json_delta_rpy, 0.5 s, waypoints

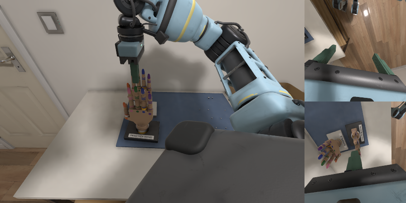R 440 -320 281, 0 1 -100, -52 85 1, 0. L 322 173 367, 0 0 -100, 0 100 0, 110. Base. Head -52 40. Camera 177 -67 488, 47 -61 -64, -79 -61 0

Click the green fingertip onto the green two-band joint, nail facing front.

{"right": {"position": {"x": -2.8, "y": 0.4, "z": 6.0}, "rotation": {"roll": -0.1, "pitch": 0.0, "yaw": 0.0}, "grip": 0.36}, "left": {"position": {"x": 0.3, "y": 0.0, "z": -0.8}, "rotation": {"roll": 0.0, "pitch": 0.1, "yaw": 0.0}}, "base": {"forward": -0.2, "left": 0.1, "turn_left": 0.0}}
